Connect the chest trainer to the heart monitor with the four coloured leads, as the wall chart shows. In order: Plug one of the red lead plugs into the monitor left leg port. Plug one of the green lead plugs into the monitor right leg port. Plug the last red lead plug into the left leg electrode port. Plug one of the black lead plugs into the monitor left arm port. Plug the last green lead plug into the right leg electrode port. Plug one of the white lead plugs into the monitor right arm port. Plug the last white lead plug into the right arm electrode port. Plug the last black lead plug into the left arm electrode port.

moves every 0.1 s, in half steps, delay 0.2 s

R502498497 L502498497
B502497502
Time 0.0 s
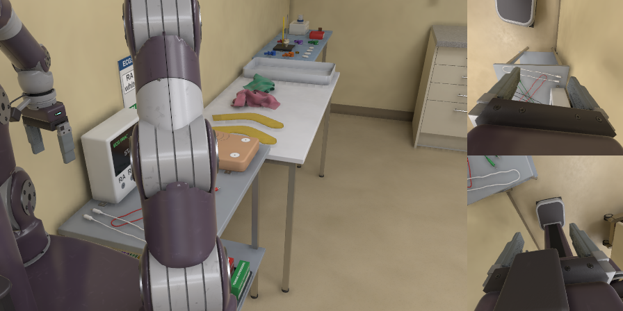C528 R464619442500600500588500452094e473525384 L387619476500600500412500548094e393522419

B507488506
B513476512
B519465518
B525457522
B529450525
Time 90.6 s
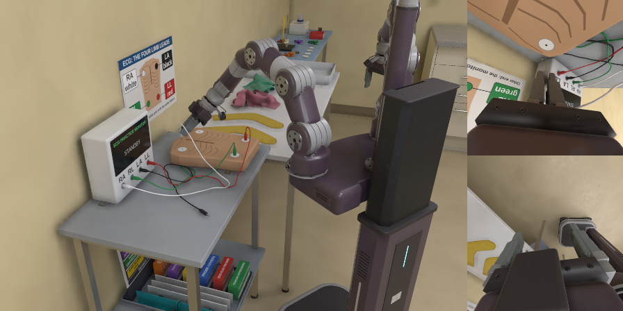C528 R646652675503599513566508426094e634560609 L447672618431571488521504402011e516588579

L500526500
L501512496
hold
hold
hold
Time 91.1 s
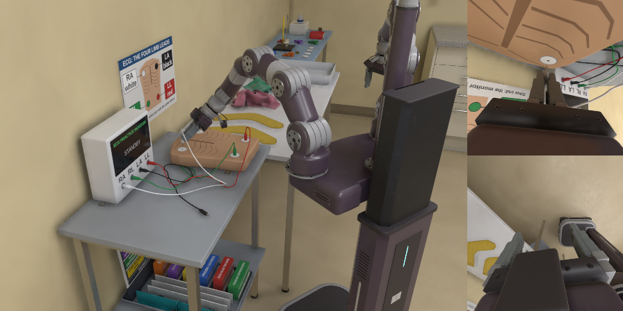C528 R646652675503599513566508426094e634560608 L447678620430571487517500402011e515593582

hold
L499498497
L499498494
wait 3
L497504498
L493510496
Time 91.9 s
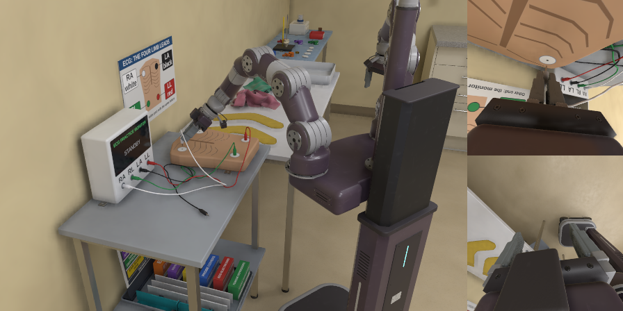C528 R646652675503599513566508426094e634560609 L446678620430571487517500402011e515593582

L496514495
L499514497
L501512498
L501508498
L499506497
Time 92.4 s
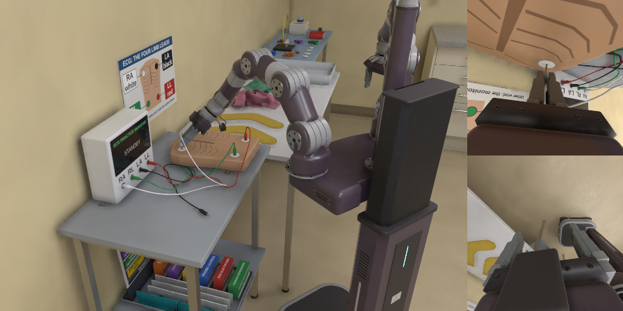C528 R646652675503599513566508426094e634560609 L446682619430571487518500402011e514595583

L499506497
hold
L499504497
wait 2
L499510497
L498518496
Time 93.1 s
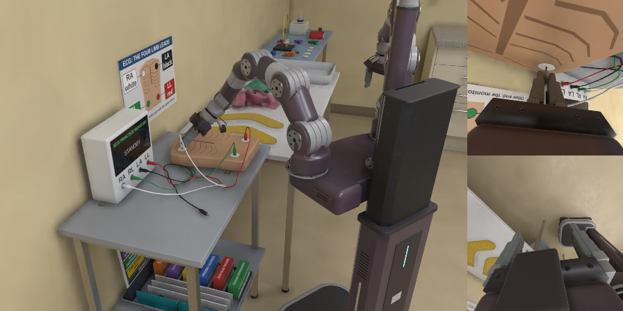C528 R646652675503599513566508426094e634560609 L446682619430570487517500402011e514596583

L498526496
L499530497
L498530496
L498526496
hold
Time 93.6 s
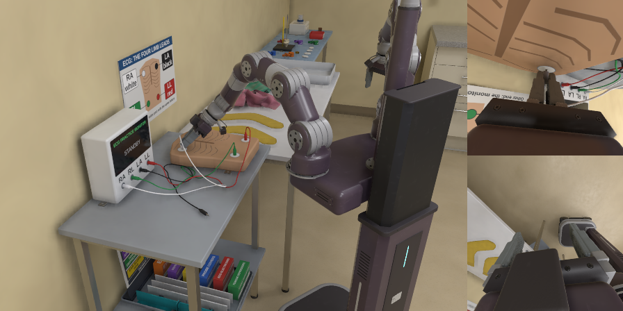C528 R647652675502599513566508426094e634560609 L446685619429569487518500402011e513598584

hold
hold
L498510496
L498502496
L498498496
L498496496
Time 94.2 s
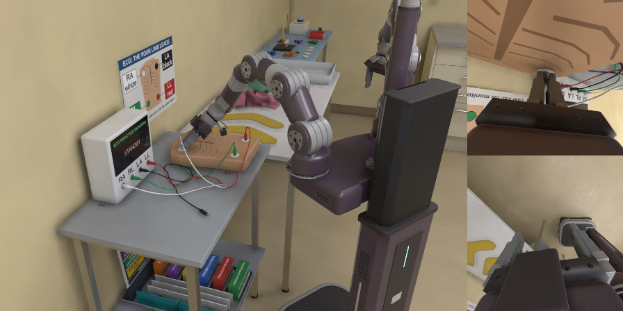C528 R646652675503599513566508426094e634560609 L446685619430570487517500402011e514598584

hold
hold
L498496496500500500515
hold
hold
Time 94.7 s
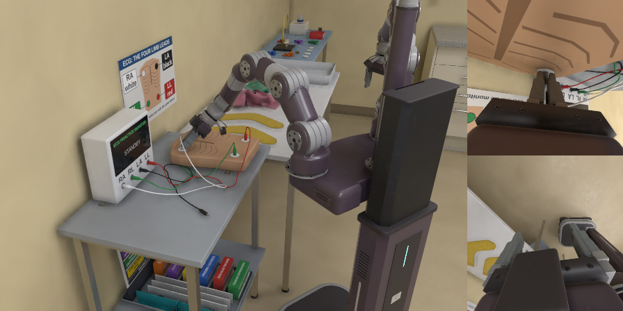C528 R646652675503599513566508426094e634560608 L446685619431571488517500402011e513597584

hold
L509490501
L527472503
L546452507
L562436508
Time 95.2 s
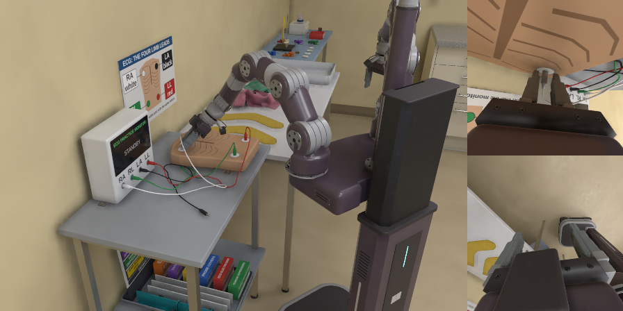C528 R646652675503599513566508426094e634560609 L447683620431571487517499402026e515595583

L558426503509484501500
L539422492522458503500
L521430480534438506500
L511446466538428508500
L504460457538424511500
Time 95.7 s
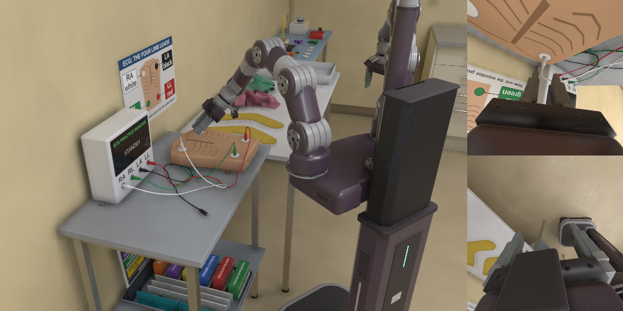C528 R646652675503599513566508426094e634560609 L460666620432571482536511407026e524583580

L504472450539424514500
L505480446537424517518
L506486444535424519500
L503492445534424521500
L503496442532424521500
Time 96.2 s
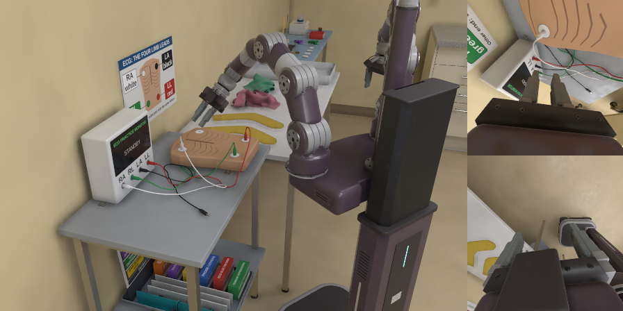C528 R646652675503599513566508426094e634560609 L461657608441572464580544459044e523580576

L504500440530424523500
L502504439527424525500
Re498500499 L502506439526424527500e486512486
L502510439523426527500
L502510439522426529500
